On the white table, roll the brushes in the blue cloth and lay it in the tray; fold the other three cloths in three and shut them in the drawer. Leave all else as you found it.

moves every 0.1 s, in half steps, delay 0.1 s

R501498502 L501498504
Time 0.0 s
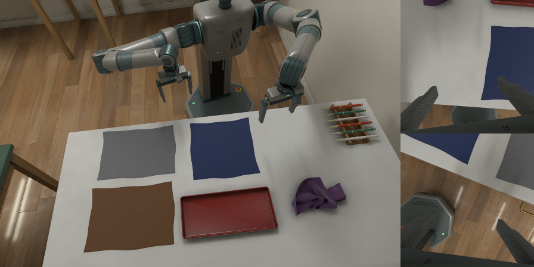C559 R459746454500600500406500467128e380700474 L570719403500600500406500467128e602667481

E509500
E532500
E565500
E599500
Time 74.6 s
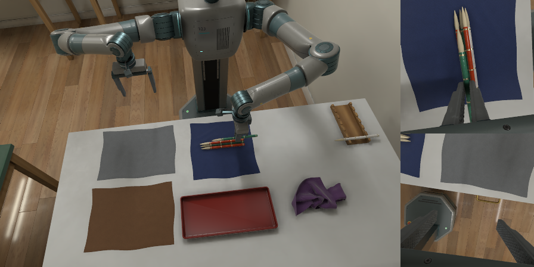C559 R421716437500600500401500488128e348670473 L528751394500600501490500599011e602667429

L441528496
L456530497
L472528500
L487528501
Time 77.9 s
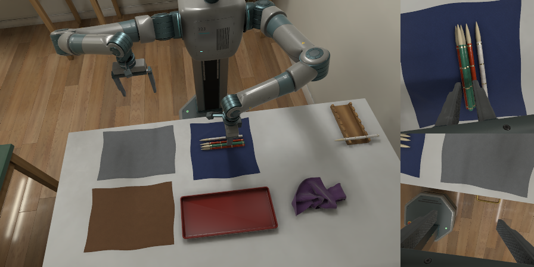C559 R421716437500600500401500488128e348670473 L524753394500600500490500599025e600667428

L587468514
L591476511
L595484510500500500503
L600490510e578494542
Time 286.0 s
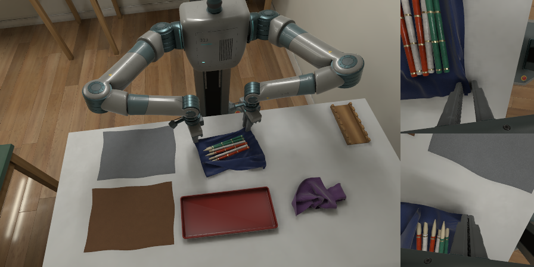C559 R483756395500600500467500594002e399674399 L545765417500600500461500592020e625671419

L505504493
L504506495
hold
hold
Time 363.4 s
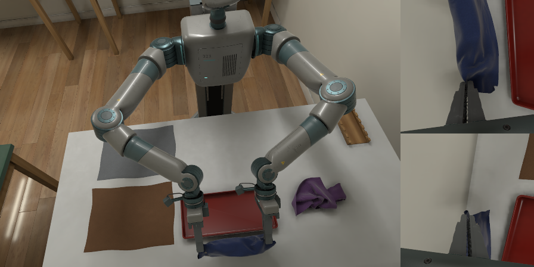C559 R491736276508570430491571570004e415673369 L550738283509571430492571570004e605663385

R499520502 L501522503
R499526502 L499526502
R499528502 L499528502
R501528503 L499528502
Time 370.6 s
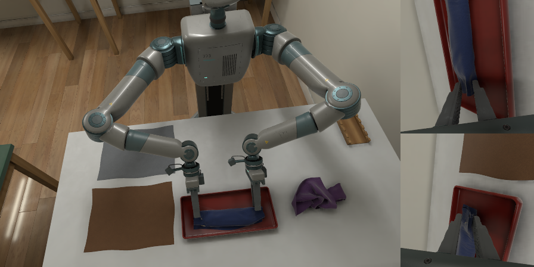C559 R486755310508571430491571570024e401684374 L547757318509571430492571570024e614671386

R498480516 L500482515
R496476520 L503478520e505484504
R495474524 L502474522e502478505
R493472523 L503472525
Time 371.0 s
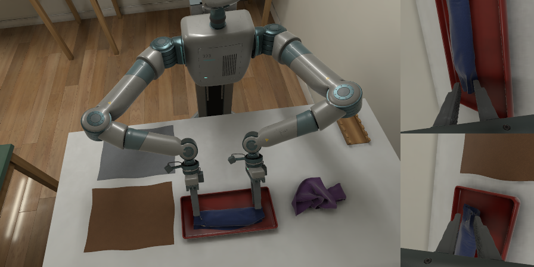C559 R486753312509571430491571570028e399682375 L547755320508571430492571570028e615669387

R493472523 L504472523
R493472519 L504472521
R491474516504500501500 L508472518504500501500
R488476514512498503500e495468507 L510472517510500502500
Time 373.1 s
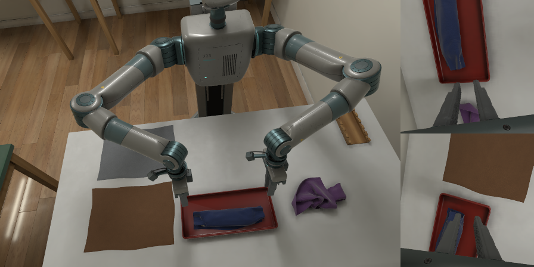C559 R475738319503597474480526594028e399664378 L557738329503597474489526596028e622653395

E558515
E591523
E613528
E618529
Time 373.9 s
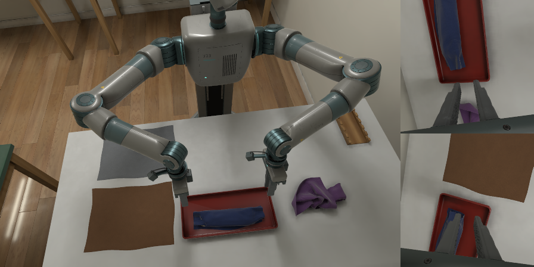C559 R475738319503597474480526594028e399664378 L557738329503597474489526596028e622653395

hold
hold
hold
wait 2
E490497
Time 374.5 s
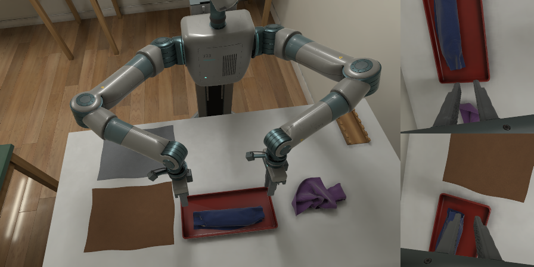C559 R475738319503597474480526594028e399664378 L557738329503597474489526596028e622653395

E465490
E432481
E403473
E390469
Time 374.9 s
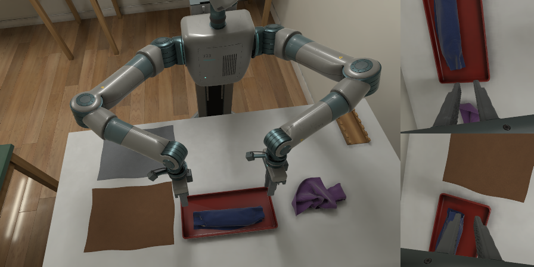C559 R475738319503597474480526594028e399664378 L557738329503597474489526596028e622653395

E397471
E424478
hold
hold
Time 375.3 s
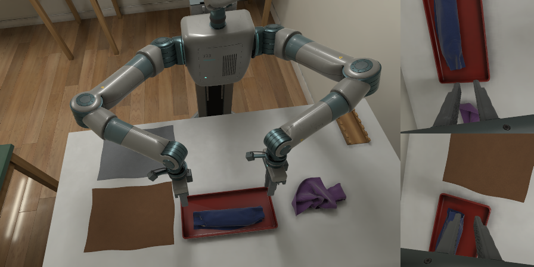C559 R475738319503597474480526594028e399664378 L557738329503597474489526596028e622653395

hold
hold
hold
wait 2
R515492505501500498500 L512494504502500501500
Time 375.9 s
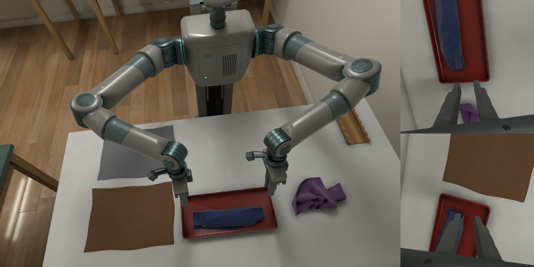C559 R475738319503597474480526594028e399664378 L557738329503597474489526596028e622653395

R532488507502498496500 L522488505
R553482511e538486483 L535482507506500501500
R565478513504496497500 L542476506506500501500
R575474516505496496500 L547474508508500502500
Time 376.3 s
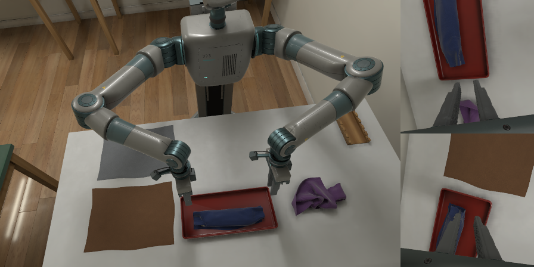C559 R481736320505597475479525594028e403663376 L561736330503597477489524597028e625653397

R579472516505496496497 L554472509509500500500
R582474515505496494500 L555472510511500501500
R584476516505496494500 L556474508511500501500e524496519
R582482515505496494500 L556476508511500501500
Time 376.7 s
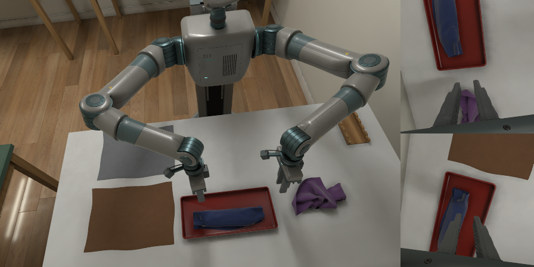C559 R494732322508597478478523595025e412661373 L570732331502598482488518598028e630652401

R581486517504496493500 L556478508509500500497
R581492517504494493500 L558482509509500500500
R581494517502494492500 L558484509508500502500
R582496515503494490500e554504482 L562486511509500500500
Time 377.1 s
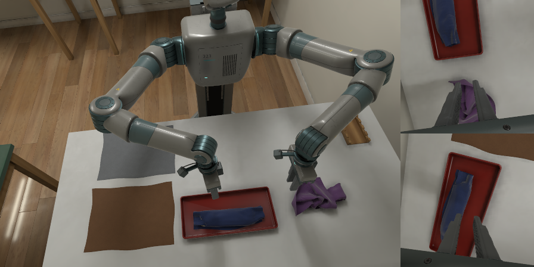C559 R507731325512597481476522595025e420661369 L579729332501599487488513598025e634652404

R584498516504494488500 L564488510511500501500
R587498515504494488500 L566488511511500501500
R586498517504494488500 L567488509511500501500e520506514
R584498516502494487500 L566490511509500500500e518504514
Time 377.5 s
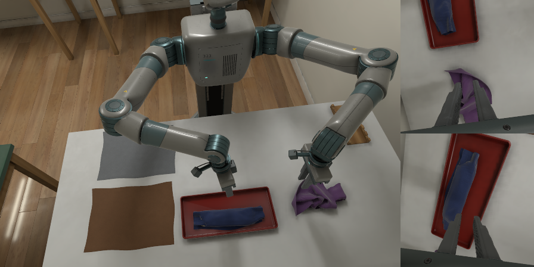C559 R521731327518597483474521594025e429661367 L589727333501600493488507599025e639653407

R579498516502494487500 L564490510509500500500
R573498515502494487500 L560490510509500500500
R565498513501496489500 L552490508
R555498510502496492500 L544492507506500501500
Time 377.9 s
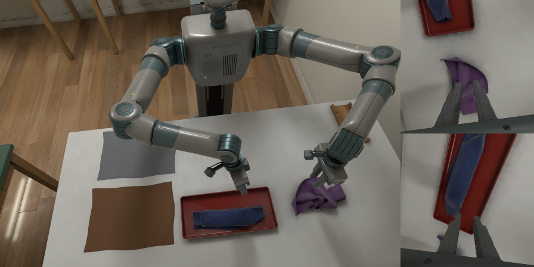C559 R533731329524596485472521594025e436663365 L600726334500600497488502599025e642654410

R545498509501496494500 L535494507504500500500
R528498507501498494500
R513498505 L511496505
hold
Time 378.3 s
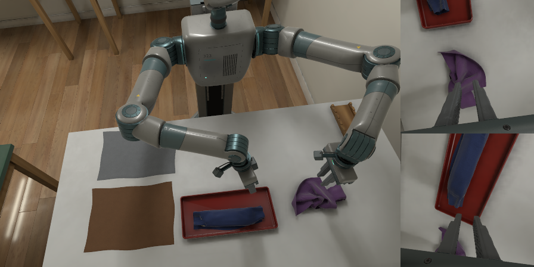C559 R540731330527595486472522593025e439664364 L604726335500600500488500599025e644655411

L499496502
hold
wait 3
R495498502 L495496502
hold
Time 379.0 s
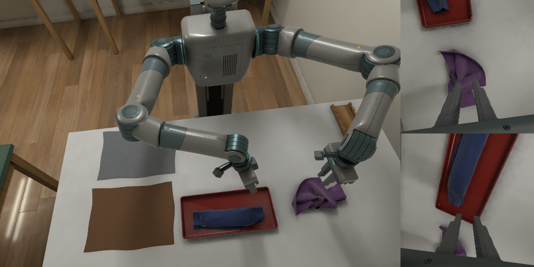C559 R540731330528595486472522593025e439664364 L604726335500600500488500599025e644655411

hold
hold
hold
R507500499496494503500 L503506508
R517502497494488504500 L506512514500498500500
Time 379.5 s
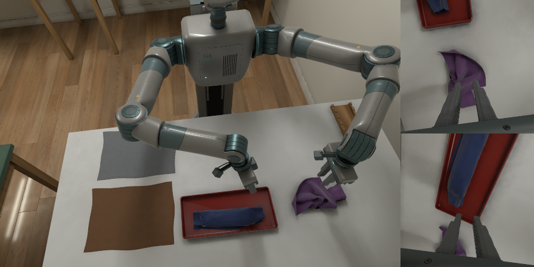C559 R539731329528595486472522593025e439664364 L604726335500600500488500599025e643655411

R528506494491482504500 L514522521
R535508493488478505500 L517526524500498500497
R540508491486474506500 L519530528500498500500e519512516
R545508491484472505500 L519532532
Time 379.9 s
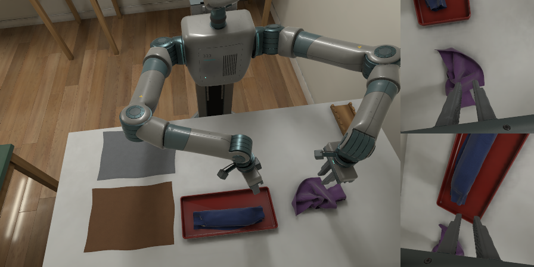C559 R544732328527595484462525589025e445665364 L606729337500600499487501599022e647657414

R548510489483470507500 L521534533500498500500
R549510487483468507500 L523536534500498500500
R551512488482466509500 L523538534
R551512488482466509500 L522540531500498500500
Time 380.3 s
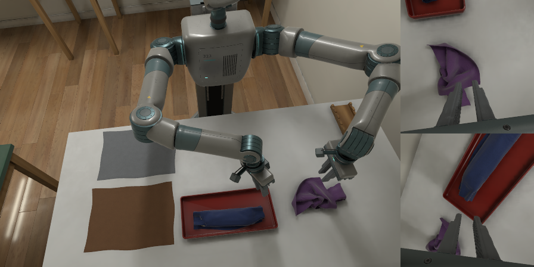C559 R551734327526595481449530580025e451666364 L610734342500600499486501599022e650658417

R551514488482466509500 L520540531
R550514490484468510500 L517538529501498498500
R547514488484470510500 L514536525
R546516490484470510500 L508534520500498500500
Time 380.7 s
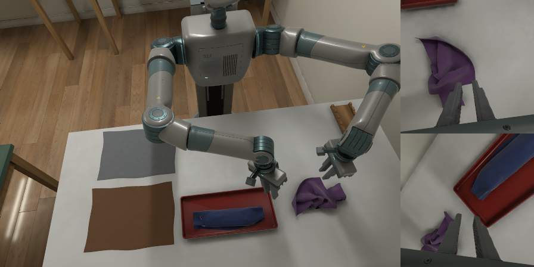C559 R560736324525594477431534564025e463668364 L614742347500600500485500599022e655663422

R541518490486472511500 L506532514e504514500
R539520489486472511500 L505532512
R541522490486472511500 L503532508
R541526490486472511500 L503532508
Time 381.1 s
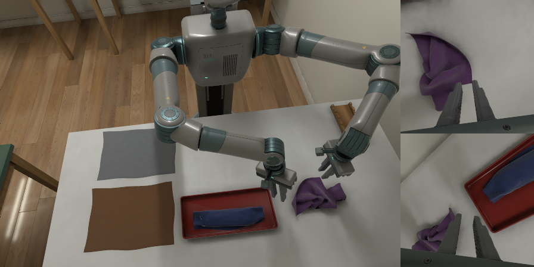C559 R567740322523594473420534550025e471669365 L615747349500600500485500599022e656665423

R539530489486472511500 L503532508
R539534489486470513500 L501532507
R539534489486472513500 L501532507
R539534489486472513500 L499530506
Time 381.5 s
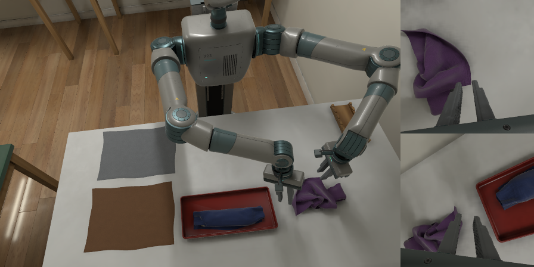C559 R574745320521593470411531534025e480673366 L616753350500600500485500599022e657667423

R537532490487474512500 L501528507
R532532489488476510500 L499526506
R529530492490478511500 L499524506
R526526493491480509500 L500522504
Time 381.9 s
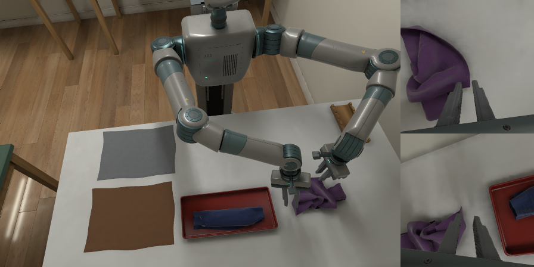C559 R580751318520592467405527519025e488677368 L616758351500600500485500599022e658670423

R521522495491482509500 L500518504
R518518496492486507500 L500514504
L498508504
Le495498493
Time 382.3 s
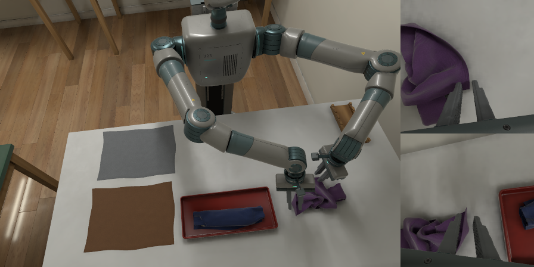C559 R584755316518592465403522509025e493679370 L617761351500600500485500599022e658671423

hold
hold
hold
hold
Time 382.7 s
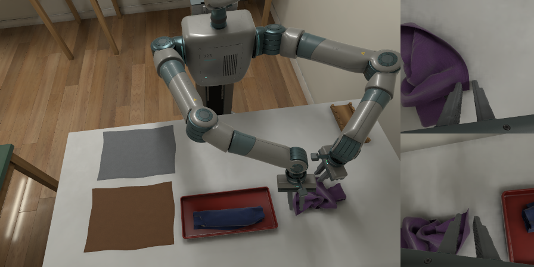C559 R585755316518592464403522507025e493679370 L616762351500600500485500599022e658670422

R500504500 L499500502
R502510496500500500497 L499504502
R501516494 L499510502
R502520492 L497514501
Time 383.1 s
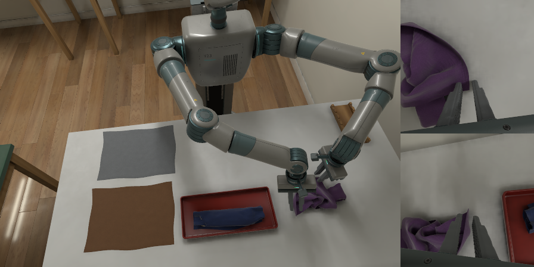C559 R585756316518592464403522507022e494680371 L617762351500600500485500599022e658671422

R502522492 L497514501
R502524492 L497514501
R502520492 L499512502
R501516494 L499510502
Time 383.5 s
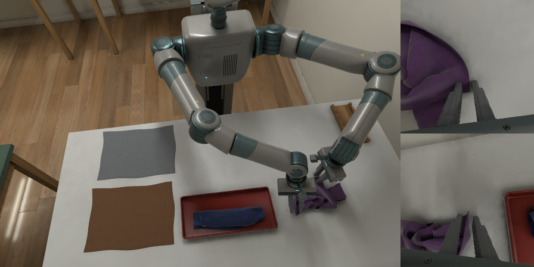C559 R586760314518592465403522508022e496684371 L617765351500600500485500599022e657672422

R502508496
hold
hold
hold
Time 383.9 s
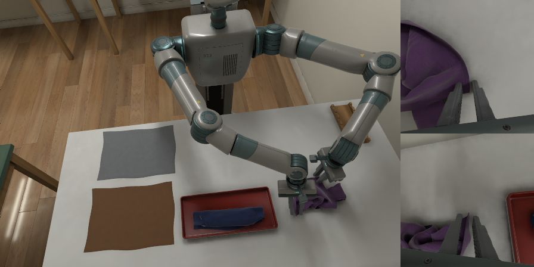C559 R586762313518592464403522507022e497685372 L617765351500600499485501599022e657672422

hold
R496500503500500500487 L499504497500500500489
R496500503500500500477 L498502495500500500479
L499504493
L501506494
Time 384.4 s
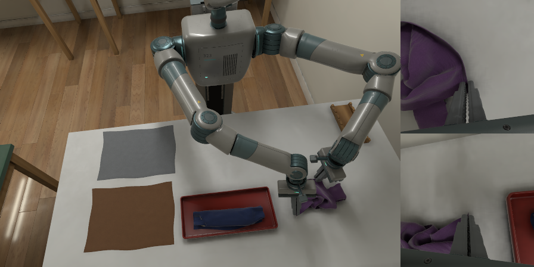C559 R586762313518592464403522507002e497685372 L616765350500600499485501599005e657672421

hold
hold
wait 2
R499492502501498498500 L499500502502496501500
R496484503 L497492505502494501500
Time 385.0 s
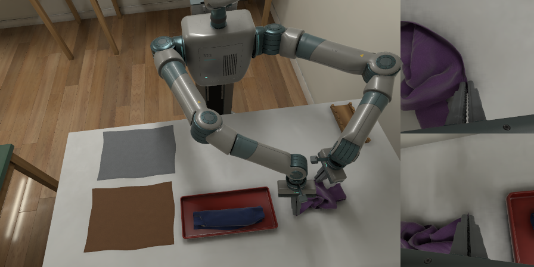C559 R586762313518592464403522507002e497685372 L617765349500600499485501599005e657673421

R495474504501496498500 L496482507501490503500
R495468506503496499500 L495474511501488503500
R494464508503494499500 L494466512500486504500
R495460509503494499500 L494460512500484504500
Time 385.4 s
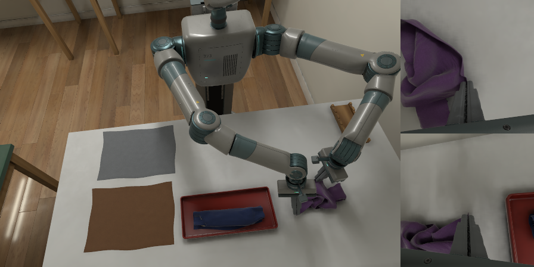C559 R586759313519592466403522506002e495682371 L616763350498600500479500598002e658672423

R494462508503494499500 L494460512500484504500
R494464508 L492464512500486504500
R495470506503496499500 L493468510501488503500e500484504
R495476504 L495474509501490503500
